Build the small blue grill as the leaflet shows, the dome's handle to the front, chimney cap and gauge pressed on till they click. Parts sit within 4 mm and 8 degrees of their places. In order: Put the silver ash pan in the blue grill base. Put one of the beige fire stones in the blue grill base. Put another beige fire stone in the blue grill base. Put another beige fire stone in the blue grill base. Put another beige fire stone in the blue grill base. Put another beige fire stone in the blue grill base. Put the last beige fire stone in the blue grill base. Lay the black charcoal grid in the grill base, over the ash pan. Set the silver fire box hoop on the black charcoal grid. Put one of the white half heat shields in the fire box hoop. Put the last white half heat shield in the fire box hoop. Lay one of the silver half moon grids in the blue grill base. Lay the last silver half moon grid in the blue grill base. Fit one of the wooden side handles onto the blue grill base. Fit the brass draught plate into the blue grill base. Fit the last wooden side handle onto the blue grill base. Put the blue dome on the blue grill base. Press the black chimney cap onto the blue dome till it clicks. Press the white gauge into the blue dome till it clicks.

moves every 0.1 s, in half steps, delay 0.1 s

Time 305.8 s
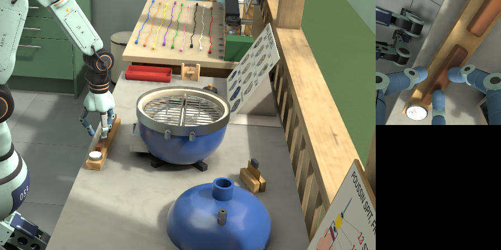C528 R443716635500600500600500491025t500477644i517510643m483510643e398584607

Rt500494503i509506506m491506506
R498510498500500502500i517511509m483510509
Ri520511509m481511509
Ri522512509m478512509
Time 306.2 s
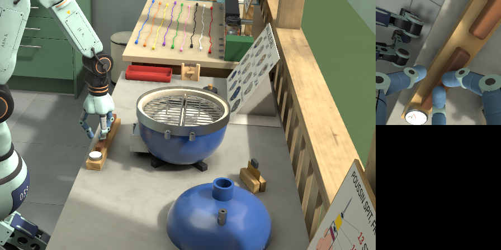C528 R443717635501600500600499491020t500473646i512508640m488508640e399584607

R500512500t500496500i528515509m472515509
R500496500i530516509m470516509
R504484497i531517507m469516507
R515498493i522512503m477512503
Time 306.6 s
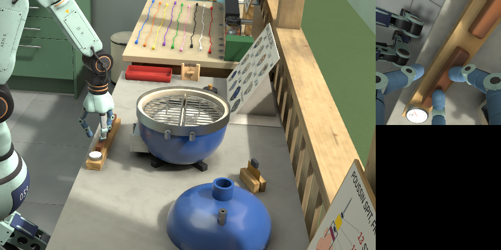C528 R443715635500600500600500491043t500469647i526515647m475515647e397584607

R526514489500498502500i502501499m495503500
R521528494i487493498m512494498
R508534499i484491497m517491497
R500522500i488493497
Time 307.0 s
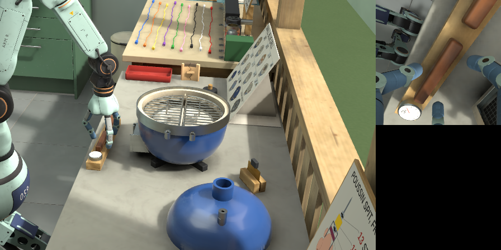C528 R447718634499600500600501492068t500468647i540523649m458524649e401585608

Ri494496498m507496498
Ri495498499m504497499
Ri496498500m504496499
Rt500504500i495498500m501498499
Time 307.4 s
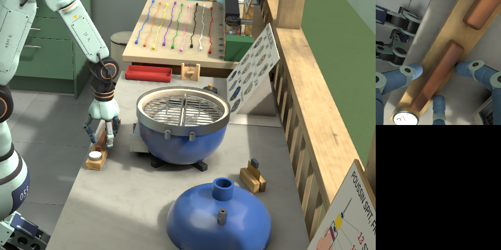C528 R447721634500600501600500492050t500468647i529516646m470519647e404586609

R496496501t500504499i495498499m506495498
R496492501498502498500t500515495i483490493m519487492
R498492500t500526488i470482482m533479482
R500496500500500500500t500529485i467481478m534480478
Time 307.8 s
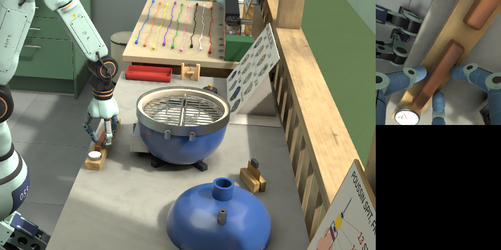C528 R446720634500600500600500491027t500478644i518511643m481511643e403586609

Rt500492504i511505506m489505506
Rt500490504i522508510m479508510
Rt500489504i523509510m476509510
Rt500494501i513505504m486505504
